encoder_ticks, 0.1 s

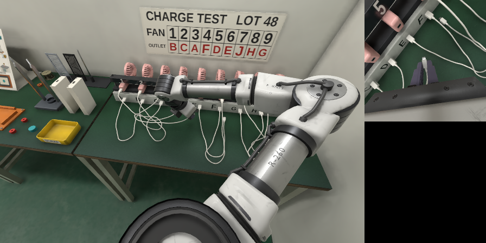R joints 56 106 -98 122 73 -88 118, 719 -55 848, 32 -38 -87, -77 -64 0, 11. Torso joints 555. Base. Camera 248 -3 1344, 66 -2 -75, -4 -100 0
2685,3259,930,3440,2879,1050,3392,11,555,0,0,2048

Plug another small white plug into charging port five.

2766,3272,955,3448,2861,1163,3160,0,555,0,0,2048
